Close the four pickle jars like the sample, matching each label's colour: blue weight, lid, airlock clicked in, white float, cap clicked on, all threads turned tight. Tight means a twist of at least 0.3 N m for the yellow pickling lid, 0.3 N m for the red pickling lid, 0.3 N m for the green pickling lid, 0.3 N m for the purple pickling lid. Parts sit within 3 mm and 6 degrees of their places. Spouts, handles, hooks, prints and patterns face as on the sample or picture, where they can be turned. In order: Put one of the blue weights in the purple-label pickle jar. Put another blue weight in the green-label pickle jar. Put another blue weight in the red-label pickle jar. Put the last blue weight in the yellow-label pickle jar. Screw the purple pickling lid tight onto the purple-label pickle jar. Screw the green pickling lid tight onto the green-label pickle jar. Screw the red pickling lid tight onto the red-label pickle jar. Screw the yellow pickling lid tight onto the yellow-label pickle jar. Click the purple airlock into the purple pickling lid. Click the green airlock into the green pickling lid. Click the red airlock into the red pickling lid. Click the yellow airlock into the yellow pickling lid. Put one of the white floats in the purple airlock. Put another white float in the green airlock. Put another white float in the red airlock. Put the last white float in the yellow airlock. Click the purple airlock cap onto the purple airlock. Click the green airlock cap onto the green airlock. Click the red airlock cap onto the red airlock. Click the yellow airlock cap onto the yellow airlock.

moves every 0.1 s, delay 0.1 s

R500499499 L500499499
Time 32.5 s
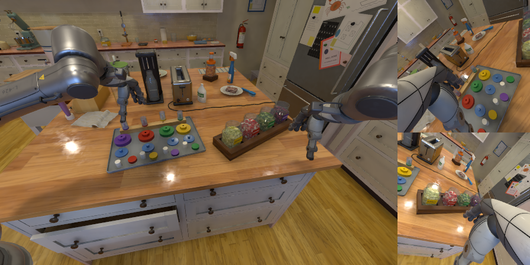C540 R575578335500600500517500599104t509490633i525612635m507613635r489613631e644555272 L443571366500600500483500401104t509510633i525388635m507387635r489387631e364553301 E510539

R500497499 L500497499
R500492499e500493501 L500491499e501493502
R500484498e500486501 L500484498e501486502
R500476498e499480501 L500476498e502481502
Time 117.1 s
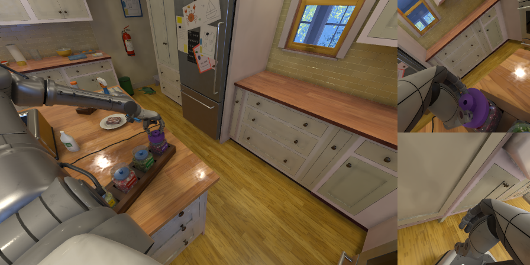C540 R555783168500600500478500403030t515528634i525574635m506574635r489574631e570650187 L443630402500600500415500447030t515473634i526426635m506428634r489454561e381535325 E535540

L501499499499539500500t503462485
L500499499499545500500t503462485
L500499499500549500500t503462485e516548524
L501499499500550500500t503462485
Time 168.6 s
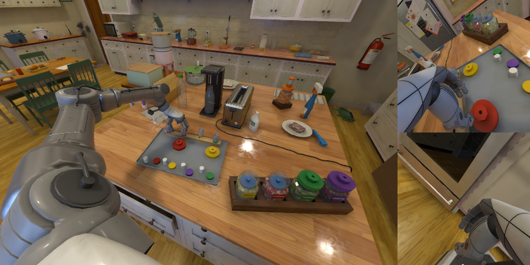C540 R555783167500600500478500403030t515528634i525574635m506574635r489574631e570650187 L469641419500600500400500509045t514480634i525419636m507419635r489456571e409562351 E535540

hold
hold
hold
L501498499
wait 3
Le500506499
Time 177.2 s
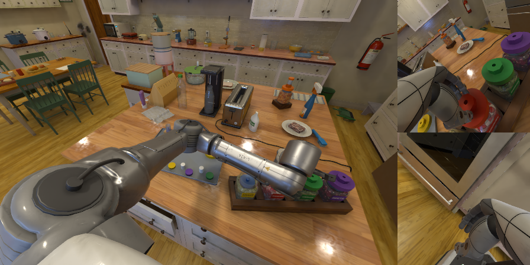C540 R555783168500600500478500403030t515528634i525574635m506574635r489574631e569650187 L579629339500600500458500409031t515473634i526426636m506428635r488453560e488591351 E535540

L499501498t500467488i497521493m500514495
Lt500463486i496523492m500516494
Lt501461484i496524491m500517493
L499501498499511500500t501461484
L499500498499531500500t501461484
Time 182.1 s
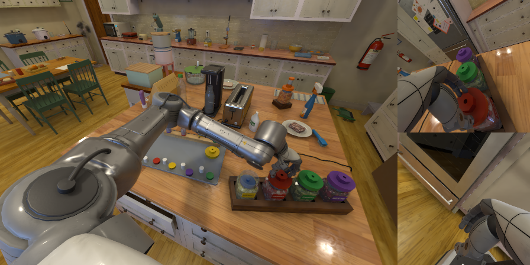C540 R555783167500600500478500403030t515528634i525574635m506574635r489574631e570650187 L580629338499600499405499468050t513482634i526417636m507416635r489456571e471571362 E535540

L500499498501449500500
L500499498501467500500
hold
hold
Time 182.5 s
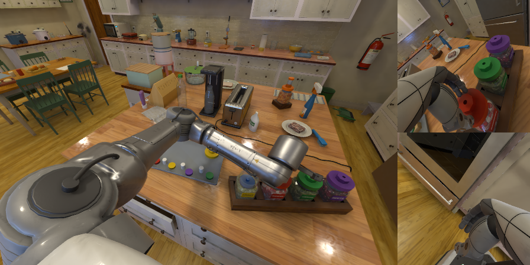C540 R555783168500600500478500402030t515528634i525574635m506574635r489574631e569650187 L579629338500600499438499421050t513482634i526417636m507416635r489456572e481582357 E535540

hold
hold
L499499500
hold
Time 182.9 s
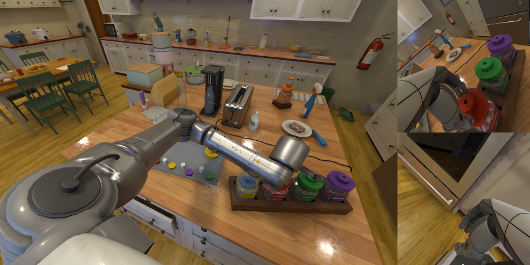C540 R555783168500600500478500403030t515528634i525574635m506574635r489574631e569650187 L579629338500600499439500421050t513482634i526417636m507416635r489456572e483582357 E535540

L498499500
hold
L498499500
hold
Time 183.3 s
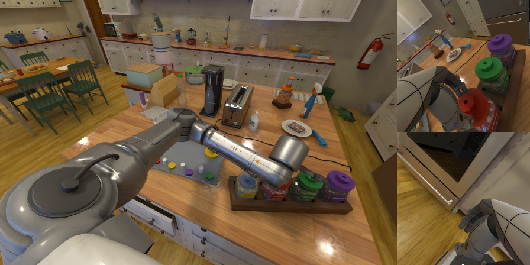C540 R555783168500600500478500403030t515528634i525574635m506574635r489574631e569650187 L579629339500600500439500421050t513482634i526417636m507416635r489456572e482582357 E535540

Lt500498500i500502500m500502500
L499500499t501495500i500505500m500505500
L500501499501500500500i500505500
Lt501496500i500505500m500505500e503497500
L499500499t500497500i500505500m500505500
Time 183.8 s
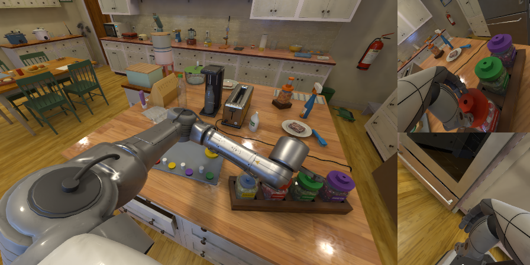C540 R555783168500600500478500403030t515528634i525574635m506574635r489574631e569650187 L579629339500600500439500421041t514478634i526421636m507421635r489456572e482583357 E535540

Lt500497500i500505500m500505500
Lt500497500i500501500m500505500
Lt501497501m500499500
Lt499500500i500503499m500501499
Lt501484496i499511497m500509497r500500498
L499500499500504500500t503469490i498519495m499517494r500500497
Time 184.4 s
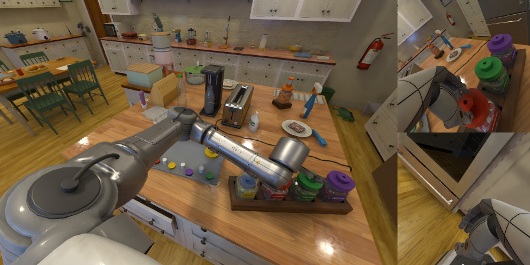C540 R555783168500600500478500403030t515528634i525574635m506574635r489574631e569650187 L579629338500600500439500421035t514475634i526423636m507424635r489456572e483582357 E535540

L499500499500521500500t504464487i497521494m499519493r500500497
L499500499500539500500t504463486i497521494r500500497
L498500499500548500500t504460484i497523493m500519493r500500497e469477513
L498500499499550500500t504461484r500500497
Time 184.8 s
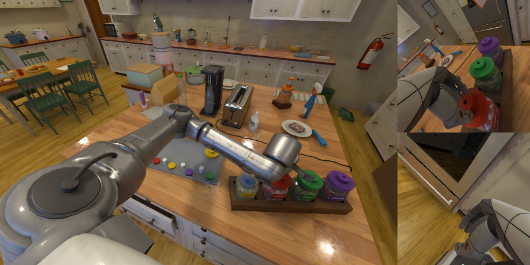C540 R555783168500600500478500402030t515528634i525574635m506574635r489574631e569650187 L579630339500600501420500440031t515473634i526425635m506427635r489456568e477579359 E535540

L499500499499550500500t504461484m500520492r500500497
L499501499499550500500t504461484r500499497
L499501499499547500500t504461484r500499497
L499500499499544501500t504461484r500499497
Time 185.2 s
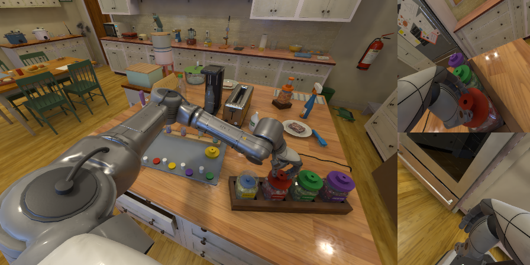C540 R555784167500600500478500403030t515528634i525574635m506574635r489574631e569650187 L580630339499600501400499506030t515472634i526425635m506427635r489456564e470566363 E535540

L499500499500543501500t504461484
L499500499500544500500t504461484r500499498
L499500499499546500500t504461484
L498500498499549501500t504461484m500519492r500498499
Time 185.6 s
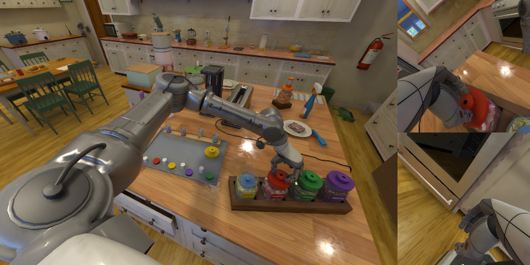C540 R555784168500600501478500402030t515528634i525574635m506574635r489574631e568650188 L580630339500600501422499563030t515473634i526426635m506427635r489455561e478557363 E535540

L498500498499542501500t504461484
L499500498500530501500t504461484
L498500498501520501500t504461484
L497500498501517500500t504460483
